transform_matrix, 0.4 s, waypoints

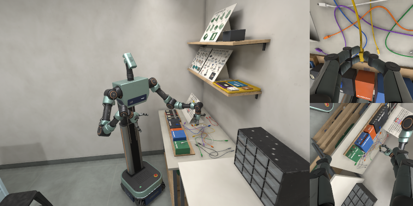R 363 -128 1166, 1 71 -71, -23 69 69, 126, tips 0 -75 146, 12 74 147, -12 74 147. L 493 465 949, -18 14 -97, 72 -66 -23, 3, tips 0 11 144, 12 -10 147, -12 -9 147. Base. Camera 1375 -833 1800, -72 60 -35, 66 74 -8
right matrix: -0.974 -0.226 0.010 0.363 -0.152 0.689 0.709 -0.128 -0.167 0.689 -0.705 1.166; gripper: 0.126; thumb: 0.000 -0.075 0.146; index: 0.012 0.074 0.147; middle: -0.012 0.074 0.147
left matrix: 0.673 0.716 -0.185 0.493 0.739 -0.658 0.144 0.465 -0.018 -0.234 -0.972 0.949; gripper: 0.003; thumb: 0.000 0.011 0.144; index: 0.012 -0.010 0.147; middle: -0.012 -0.009 0.147
base: 0.000 0.000 0.000

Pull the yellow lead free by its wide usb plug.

right matrix: -0.974 -0.226 0.011 0.364 -0.152 0.689 0.709 -0.128 -0.167 0.689 -0.705 1.166
left matrix: 0.824 0.549 -0.138 0.503 0.556 -0.740 0.378 0.502 0.106 -0.388 -0.915 0.979; gripper: 0.000; thumb: 0.000 -0.001 0.139; index: 0.012 0.001 0.142; middle: -0.012 0.002 0.142
